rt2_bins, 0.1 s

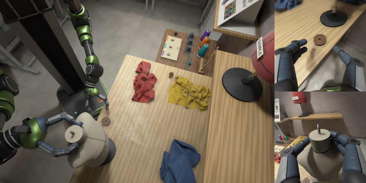R 700 2 457, 54 83 -13, 84 -54 0, 46, tips 0 -32 145, 12 30 146, -12 33 147. L 499 93 59, 83 -4 -56, -16 -97 -18, 70, tips 0 44 145, 12 -43 147, -12 -43 146. Camera 862 104 926, -37 25 -89, 52 86 3

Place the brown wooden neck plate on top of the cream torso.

0 128 128 128 128 128 128 191 128 128 128 128 128 128 128 128 128 129 128 127 128 128 128 113 128 128 128 128 128 128 128 128 128
